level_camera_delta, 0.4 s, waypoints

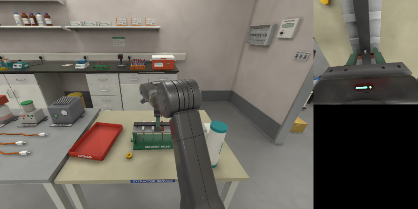R 7 482 695, 0 100 -1, -2 1 100, 47. Camera 625, 0 46 89, 100 0 0

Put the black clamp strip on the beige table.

R500503500501500500500
